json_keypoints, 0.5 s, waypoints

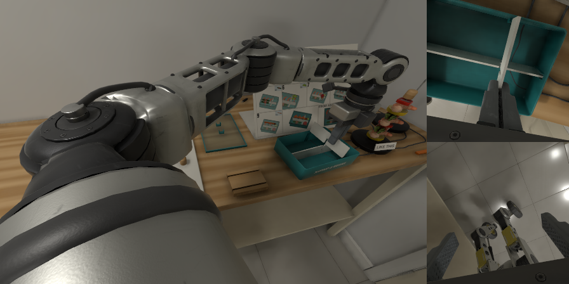R 329 -279 268, 0 0 -100, -50 -87 0, 110. L 586 212 84, 0 0 -100, 98 -21 0, 2. Base. Head 59 43. Camera 83 71 421, 38 63 -68, 86 -51 0
{"right": {"points": [328.9, -279.3, 388.2, 361.8, -223.0, 268.3, 296.8, -335.5, 268.1]}, "left": {"points": [586.0, 211.4, 203.7, 596.4, 209.6, 83.7, 575.1, 214.1, 83.8]}, "base": [0.0, 0.0, 0.000], "head": [1.034, 0.744]}

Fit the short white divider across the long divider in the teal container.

{"right": {"points": [328.8, -279.4, 388.4, 361.7, -223.0, 268.5, 296.7, -335.6, 268.3]}, "left": {"points": [586.4, 211.2, 163.0, 596.0, 209.6, 43.0, 576.5, 213.8, 43.0]}}
